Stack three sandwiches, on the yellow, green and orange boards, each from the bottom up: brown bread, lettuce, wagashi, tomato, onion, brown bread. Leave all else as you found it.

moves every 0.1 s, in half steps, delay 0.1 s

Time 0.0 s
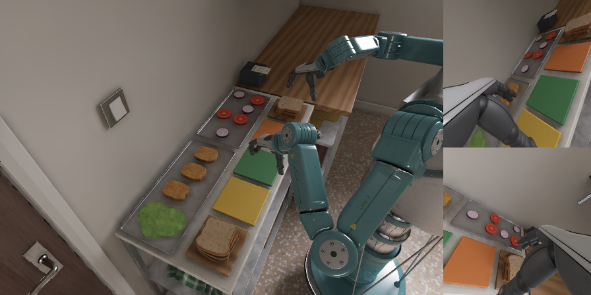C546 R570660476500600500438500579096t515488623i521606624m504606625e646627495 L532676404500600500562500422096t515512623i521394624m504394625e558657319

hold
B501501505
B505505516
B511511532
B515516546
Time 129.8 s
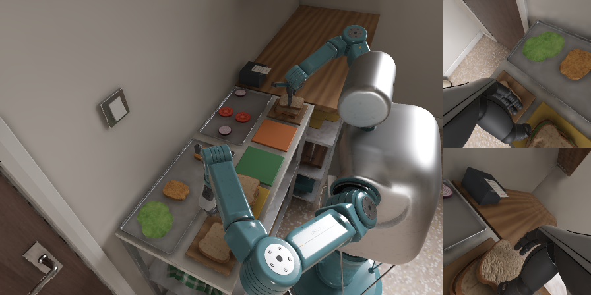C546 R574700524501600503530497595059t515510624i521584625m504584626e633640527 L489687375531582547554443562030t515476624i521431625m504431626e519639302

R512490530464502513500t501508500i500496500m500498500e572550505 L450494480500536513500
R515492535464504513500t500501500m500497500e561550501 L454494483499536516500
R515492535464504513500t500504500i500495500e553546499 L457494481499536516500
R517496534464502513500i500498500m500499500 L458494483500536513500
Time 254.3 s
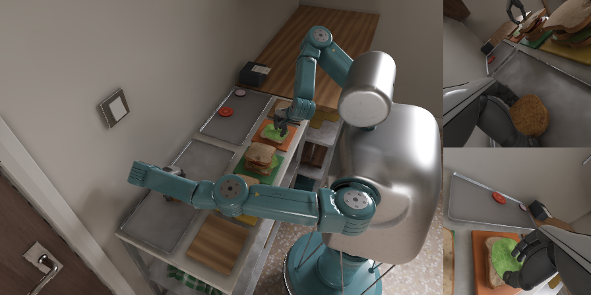C546 R553703469499600504475496597030t515524624i521569625m504570626e583627504 L451714405500600500454500411071t515500624i521414625m504414626e502664362

L500496500
L500486500
L503474501t500495500i500502500m500502500
L506462504t500495500
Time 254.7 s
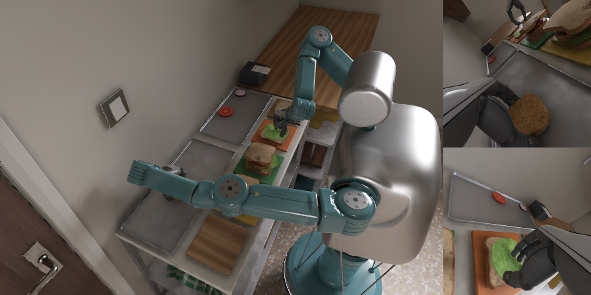C546 R553703469499600504475496597030t515524624i521569625m504570626e583627504 L451711405500600500454500411070t515497624i521412625m504413625e502663361

L513460509
L524464517i500503500
L524474517
L513488509t500495501
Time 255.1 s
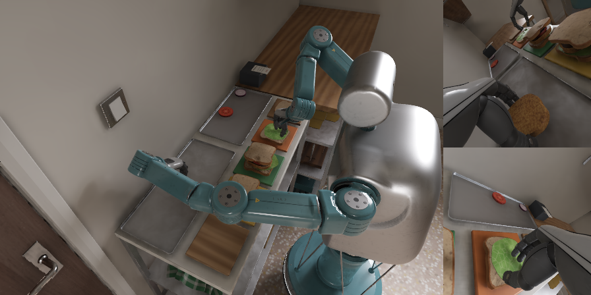C546 R553703469499600504475496597030t515524624i521569625m504570626e583627504 L455704408500600500454500411070t515497624i521412625m504413625e501662353

hold
hold
Lt500494500
R500498504501498502500 L504498505
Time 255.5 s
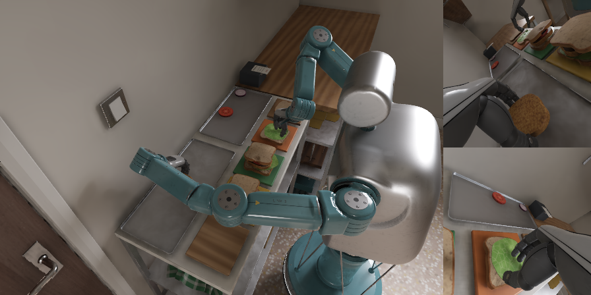C546 R553703469499600504476496597030t515524624i521569625m504570626e583627504 L456704408500600500454500411070t515497625i521412625m504413625e501662353

R497492526500496500500 L521494516e502496477
R491486551500492500500 L542490531e500496464
R489478577500488500500e578498555 L564484544
R487474593498482501500e599506561 L578480555
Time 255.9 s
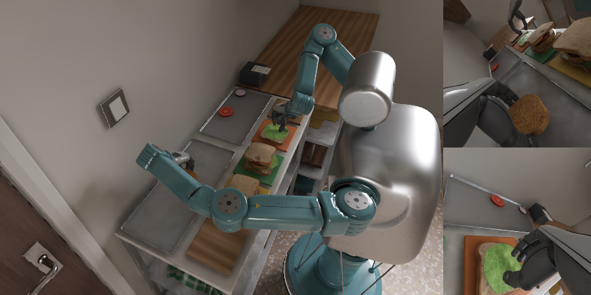C546 R552700478499600504470496595030t515524624i521569625m504570626e593627511 L463702414500600500454500411069t515497624i521412625m504413625e501661347

R487470600497476499500 L585478561500498500500
R486470603497474499500 L589478563
R484472604500472500500 L592480564
R484470604500472500500 L590480565502500499500
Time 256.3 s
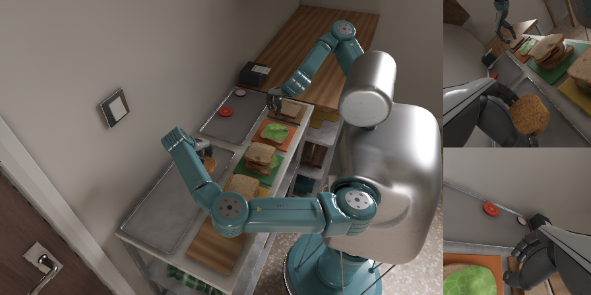C546 R548694500499600502454498589030t515524624i521569625m504570626e616632523 L482698427500600499455499411069t515497624i521412625m504413625e501660346

R486470605500472500500 L590478565e501482524
R486470605499472498500 L590478565e501478530
R485470605500474500500 L590482565e503482538
R483470602500476500500 L590488565e504486545
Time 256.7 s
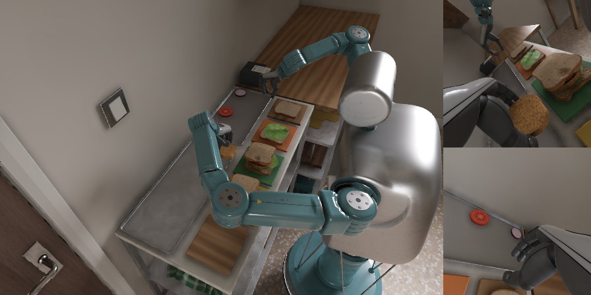C546 R546688519500600501439499580030t515524624i521569625m504570626e628638526 L498694439500600500455500411069t515497624i521412625m504413625e501657350

R487474591500482500500 L590492565502498499500e507486550
R490478576500486500500 L592498564e509486556
R493486546 L592498564e513484558
L592502564
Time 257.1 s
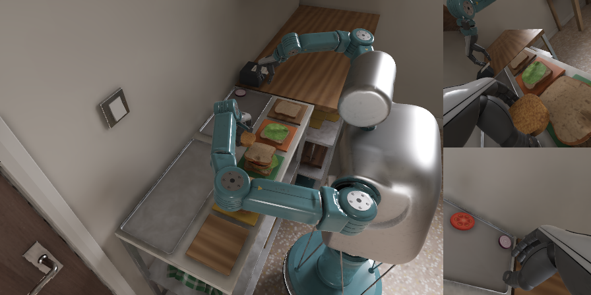C546 R543683537500600500430500572030t515524624i521570625m504570626e634642527 L519693454500600500456500410069t515497624i521412625m504413625e503653363

L590508565
L589516563500498500500
L587526564e530496570
L583536562e532500567
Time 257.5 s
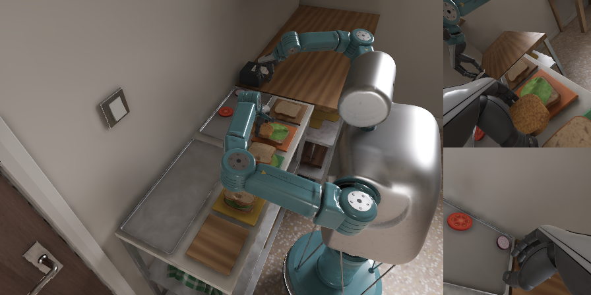C546 R543683537500600500430500572030t515524624i521570625m504570626e634642527 L538696468500600500457500410069t515497624i521412625m504413625e508652378

L572542552
L558546541
L535544525
L517538512
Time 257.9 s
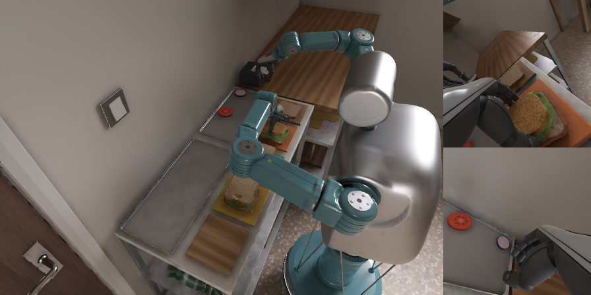C546 R543683537500600500430500572030t515524624i521570625m504570626e634641527 L550705477500600500457500410069t515497624i521412625m504413625e514655389

L504524503
hold
hold
hold
hold
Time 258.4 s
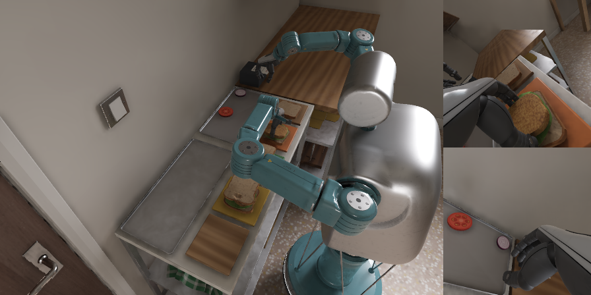C546 R543683537500600500430500572030t515524624i521570625m504570626e634641527 L551709477500600500457500410069t515497624i521412625m504413625e514657389

R481508489497506499500t500497500i500503500m501503500
R461516475497512499500t500491500i500509500m501509500 L500496500t500497500i500501500m501500500
R442522464497520499500t500486500i500514500m500514500 L499492498t500502500i500495500m500495500
R433526459496528497500t500483500i500516500m500516500e408464480 L498484496t500505500i500492500m500492500
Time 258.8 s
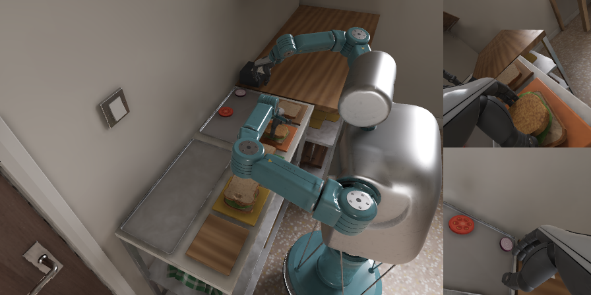C546 R536686533501600499436501577046t515517624i521578625m504578626e625638526 L551708477500600500457500410071t515497624i521411625m504411625e514656389

R431526458495532498500t500484500i500515500m500515500e398470474 L493462486500498500500t500505500i500493500m500492500
R433524459495534498500e403478470 L485446469500496500500
R436526460495534498500 L475444443500494500500m500498500
R437524462495534498500 L463452420500492500500e464462417
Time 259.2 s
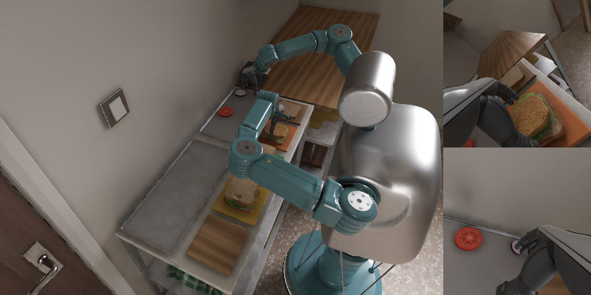C546 R522691524502600495456506590076t515501624i521592626m504592626e604633520 L548698471500600500459500409083t515502624i521404625m504404625e511651382

R437524462495534498500 L456464406499490498500
R436524460495534498500 L455472404499488498500
R432526457495534498500 L455476404497486499500
R429530455496532497500 L456480406498486501500e483484397
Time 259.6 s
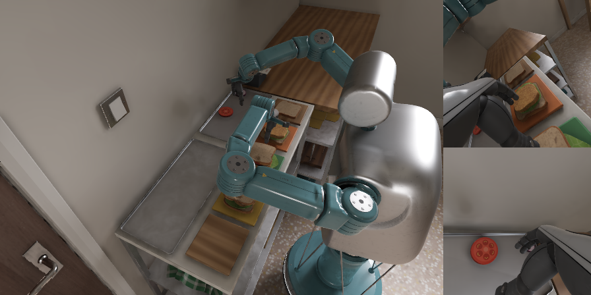C546 R509697516501599490480510597077t515501624i521592626m504593626e585635510 L539692451500600501467500406084t515503624i521404625m504404625e504646362

R436534460497524499500 L463484420500488500500
R448536467497516499500 L472488438499490498500
R471524485498508501500 L486494467497494499500
R491510495
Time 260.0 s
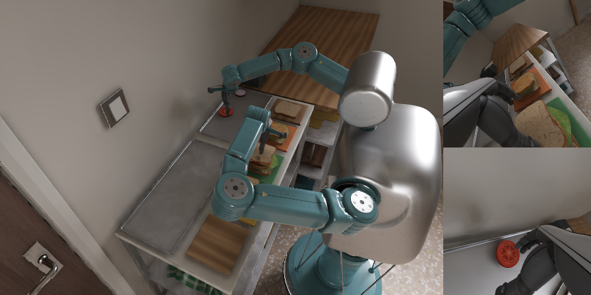C546 R498703508501599488493513599077t515501624i521592626m504593626e572642500 L533689438500600501474501403084t515503624i521404625m504404625e502645347

R500500500 L500500500
hold
hold
hold
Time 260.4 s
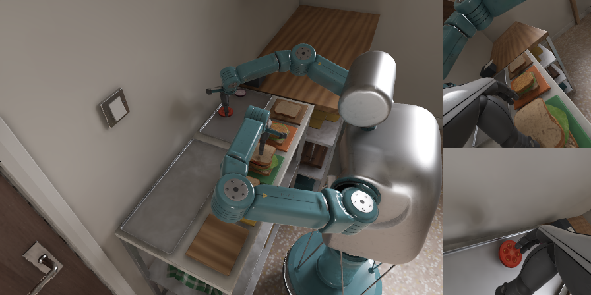C546 R498703508501599488493512599077t515501624i521592626m504593626e572642500 L533689438500600500474500403084t515503624i521404625m504404625e502645347

R499518503 L491496478500498500500
R498536501 L479490452500496500500
R497542499 L464486426500492500500
R501532502502502499500 L458484414500490500500e514500402
